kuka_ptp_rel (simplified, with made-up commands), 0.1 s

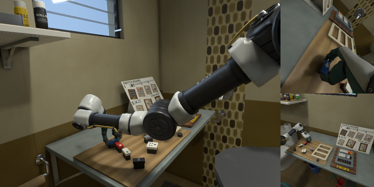R joints 45 18 46 -23 -102 106, 498 -503 41, 0 -1 -100, -53 -85 0, 39, tips 15 20 124, 24 74 125, 6 74 125, -9 40 59, -21 40 54. Torso joints 365. Base. Camera 241 188 393, 16 -97 -18, -99 -16 -4

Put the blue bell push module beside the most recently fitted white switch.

PTP_REL {A1 -0.20, A2 0.12, A3 1.23, A4 0.03, A5 -0.94, A6 -0.45}
GRIP(24.3)
SET_thumb({thumb_x -1.0, thumb_y 0.1, thumb_z 0.8})
SET_little({little_x -0.2, little_y 1.1, little_z -2.1})
